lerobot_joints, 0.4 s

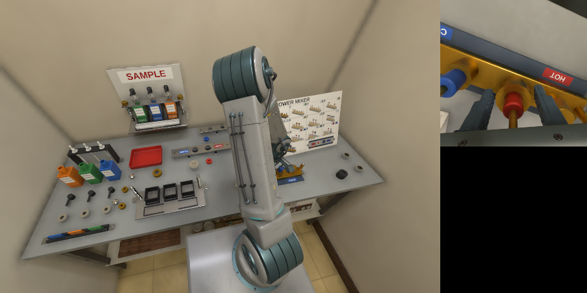R joints -14 35 -47 135 54 31 76, 372 -160 64, 0 0 -100, -46 89 0, 52. Torso joints 546. Base. Head -12 49. Camera 0 134 735, 65 -13 -75, -20 -98 0
{"j1.pos": -13.9, "j2.pos": 34.6, "j3.pos": -47.4, "j4.pos": 135.0, "j5.pos": 53.7, "j6.pos": 31.3, "j7.pos": 75.6, "grip.pos": 47, "t1.pos": 546.2, "forward.pos": 0.0, "left.pos": 0.0, "turn_left.pos": 0.0, "pan.pos": -11.7, "tilt.pos": 48.7}

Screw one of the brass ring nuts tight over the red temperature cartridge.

{"j1.pos": -4.7, "j2.pos": 30.3, "j3.pos": -36.3, "j4.pos": 135.0, "j5.pos": 42.9, "j6.pos": 26.0, "j7.pos": 33.4, "grip.pos": 47, "t1.pos": 546.8, "forward.pos": 0.0, "left.pos": 0.0, "turn_left.pos": 0.0, "pan.pos": -11.8, "tilt.pos": 48.7}
